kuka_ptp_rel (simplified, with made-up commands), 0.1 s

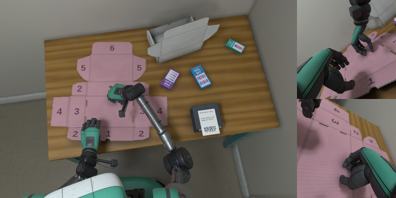R joints 46 14 -34 83 49 -79 -31, 547 -25 818, -3 -6 -100, 43 90 -6, 23, tips 15 28 124, 21 65 125, 4 66 125, -12 66 122, -28 69 109. L joints 4 27 -46 140 -35 -75 51, 401 58 883, 48 -1 -88, -88 3 -48, 44, tips 15 -18 124, 21 -77 125, 4 -77 125, -12 -77 122, -27 -79 109. Torso joints 238. Base. Camera 127 -153 2111, 31 -1 -95, -5 -100 0

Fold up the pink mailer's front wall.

R: PTP_REL {A1 0.05, A2 -0.04, A3 0.00, A4 -0.15, A5 0.02, A6 0.03, A7 -0.06}
R: GRIP(26.8)
L: PTP_REL {A1 -2.28, A2 1.23, A3 -1.02, A4 0.05, A5 -2.59, A6 1.23, A7 2.04}
L: GRIP(44.8)
